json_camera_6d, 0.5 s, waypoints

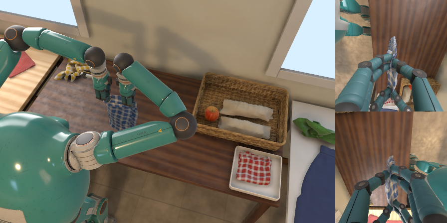R -152 -40 1198, 0 55 84, -27 81 -53, 0, tips 0 -11 146, 12 6 147, -12 4 147. L -256 -65 1212, 0 54 84, 28 -81 52, 0, tips 0 9 146, 12 -6 147, -12 -6 147. Base. Camera 2050, 2 -58 -81
{"right": {"position": [-0.152, -0.040, 1.198], "rotation": [0.962, 0.228, -0.151, -0.274, 0.805, -0.526], "gripper": 0.000, "thumb": [0.000, -0.011, 0.146], "index": [0.012, 0.006, 0.147], "middle": [-0.012, 0.004, 0.147]}, "left": {"position": [-0.256, -0.065, 1.212], "rotation": [-0.959, -0.241, 0.150, 0.283, -0.807, 0.518], "gripper": 0.000, "thumb": [0.000, 0.009, 0.146], "index": [0.012, -0.006, 0.147], "middle": [-0.012, -0.006, 0.147]}, "base": [0.000, 0.000, 0.000]}

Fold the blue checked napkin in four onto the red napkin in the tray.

{"right": {"position": [-0.152, -0.040, 1.198], "rotation": [0.962, 0.228, -0.151, -0.274, 0.805, -0.526], "gripper": 0.000, "thumb": [0.000, -0.002, 0.142], "index": [0.012, 0.000, 0.144], "middle": [-0.012, -0.002, 0.145]}, "left": {"position": [-0.257, -0.066, 1.212], "rotation": [-0.959, -0.241, 0.149, 0.283, -0.807, 0.518], "gripper": 0.000, "thumb": [0.000, 0.000, 0.143], "index": [0.012, 0.001, 0.145], "middle": [-0.012, 0.001, 0.145]}, "base": [0.000, -0.005, 0.000]}
